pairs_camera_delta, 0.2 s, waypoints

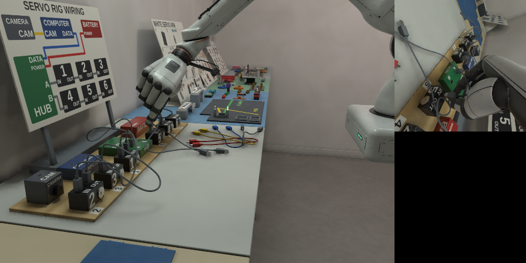R -146 -50 1063, -52 78 34, -21 28 -94, 0, tips 32 59 175, 31 90 179, 8 53 98, -14 52 85, -30 52 79. Base. Camera 344, 1 -96 -28

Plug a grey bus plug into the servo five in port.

position x=+2 y=+2 z=+2 rotation rx=+1.5 ry=-4.0 rz=+3.1 thumb thumb_x=+1 thumb_y=+13 thumb_z=-5 index index_x=-1 index_y=-15 index_z=-5 middle middle_x=+0 middle_y=-1 middle_z=+1 ring ring_x=+0 ring_y=-1 ring_z=+1 little little_x=+2 little_y=-1 little_z=+1 | base forward=+0 left=+0 turn_left=+0.0
